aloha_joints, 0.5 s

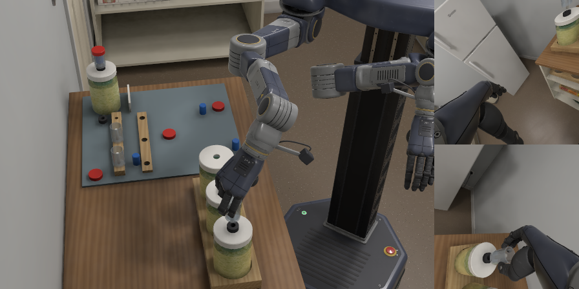R joints -3 101 -87 35 62 -78 35, 710 -48 1111, 0 -23 -97, 100 -1 0, 27, tips 14 24 124, 23 66 125, 6 67 125, -10 43 56, -22 42 51. L joints -59 81 55 137 -79 -98 -51, 355 238 1083, 0 0 -100, -94 -34 0, 96, tips 15 12 123, 21 -106 124, 4 -106 125, -13 -107 122, -28 -104 102. Torso joints 586. Base. Camera 1526 430 2158, -62 -40 -67, -54 84 0
[-1.025, 1.420, 0.968, 2.394, -1.373, -1.713, -0.883, 1.00, 0.015, 0.012, 0.123, 0.021, -0.106, 0.124, 0.004, -0.106, 0.125, -0.013, -0.107, 0.122, -0.028, -0.104, 0.102, -0.052, 1.764, -1.520, 0.612, 1.079, -1.366, 0.616, 0.28, 0.014, 0.024, 0.124, 0.023, 0.066, 0.125, 0.006, 0.067, 0.125, -0.010, 0.043, 0.056, -0.022, 0.042, 0.051, 0.586, 0.000, 0.000, 0.000]

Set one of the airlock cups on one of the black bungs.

[-1.025, 1.421, 0.968, 2.394, -1.372, -1.713, -0.883, 1.00, 0.015, 0.012, 0.123, 0.021, -0.106, 0.124, 0.004, -0.106, 0.125, -0.013, -0.107, 0.122, -0.028, -0.104, 0.102, 0.004, 1.727, -1.501, 0.691, 1.072, -1.326, 0.673, 0.13, 0.016, 0.042, 0.120, 0.022, 0.056, 0.122, 0.006, 0.060, 0.123, -0.010, 0.043, 0.056, -0.021, 0.041, 0.051, 0.586, 0.000, 0.000, 0.000]
